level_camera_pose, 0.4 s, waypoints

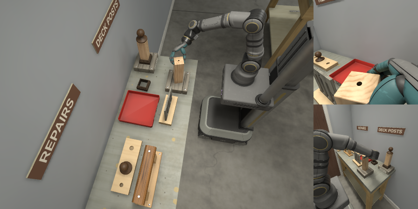R 65 872 714, 4 64 -77, -100 0 -5, 50, tips 12 9 104, 17 71 105, 4 72 105. Base. Camera 1879, -7 89 45, 100 8 0
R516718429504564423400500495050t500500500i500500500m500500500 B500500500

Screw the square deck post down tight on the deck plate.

R516718429479564426404500528035t505539487i500474495m500487497 B500499500
